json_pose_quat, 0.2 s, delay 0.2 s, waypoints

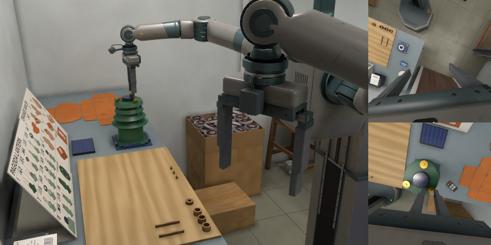R 535 -723 246, 0 0 -100, 12 -99 0, 29. L 478 476 438, 0 0 -100, -54 84 0, 128. Base. Camera 748 1001 770, -24 -90 -38, -96 27 -2
{"right": {"position": [0.535, -0.723, 0.246], "rotation": [0.001, -0.998, -0.061, 0.002], "gripper": 0.029}, "left": {"position": [0.478, 0.476, 0.438], "rotation": [0.002, -0.284, 0.959, -0.001], "gripper": 0.128}, "base": [0.000, 0.000, 0.000]}

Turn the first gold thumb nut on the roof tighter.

{"right": {"position": [0.534, -0.650, 0.251], "rotation": [0.000, -0.999, 0.038, 0.002]}, "left": {"position": [0.478, 0.477, 0.438], "rotation": [0.002, -0.277, 0.961, -0.001]}}
